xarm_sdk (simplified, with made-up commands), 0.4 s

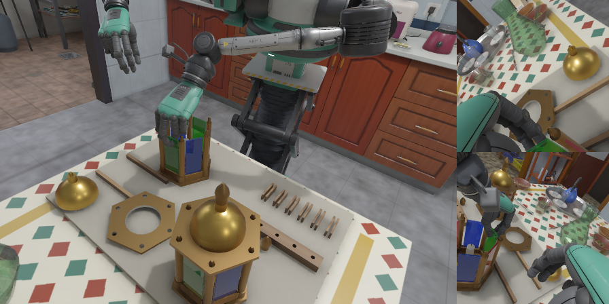R 453 -311 246, -2 27 -96, 89 44 10, 69, tips 15 3 124, 23 86 125, 6 90 125, -10 40 66, -21 39 60. L 567 -120 140, 4 -1 -100, -99 12 -4, 3, tips 15 -38 124, 24 -55 125, 6 -56 125, -10 -43 56, -22 -42 51. Base. Camera 1015 194 515, -75 -28 -60, -41 91 10
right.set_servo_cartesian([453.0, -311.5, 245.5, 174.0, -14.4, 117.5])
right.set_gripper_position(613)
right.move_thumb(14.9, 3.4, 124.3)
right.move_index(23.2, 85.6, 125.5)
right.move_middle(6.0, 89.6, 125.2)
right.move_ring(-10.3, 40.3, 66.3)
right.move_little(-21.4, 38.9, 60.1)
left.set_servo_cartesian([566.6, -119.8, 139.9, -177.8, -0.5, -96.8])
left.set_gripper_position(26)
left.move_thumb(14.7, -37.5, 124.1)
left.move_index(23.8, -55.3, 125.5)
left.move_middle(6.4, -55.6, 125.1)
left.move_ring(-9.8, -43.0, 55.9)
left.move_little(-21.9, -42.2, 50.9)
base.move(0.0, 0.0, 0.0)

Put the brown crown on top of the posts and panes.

right.set_servo_cartesian([453.1, -311.3, 245.6, 174.0, -14.4, 117.5])
right.set_gripper_position(475)
right.move_thumb(14.9, 13.5, 124.4)
right.move_index(24.2, 81.6, 125.5)
right.move_middle(6.0, 81.5, 125.2)
right.move_ring(-10.3, 40.4, 66.3)
right.move_little(-21.4, 38.9, 59.1)
left.set_servo_cartesian([567.0, -120.1, 140.1, -177.8, -0.5, -96.8])
left.set_gripper_position(258)
left.move_thumb(14.6, -24.8, 124.1)
left.move_index(23.8, -69.4, 125.4)
left.move_middle(6.4, -69.6, 125.0)
left.move_ring(-9.8, -40.7, 62.3)
left.move_little(-22.0, -41.0, 54.1)
base.move(0.1, 0.0, 0.0)
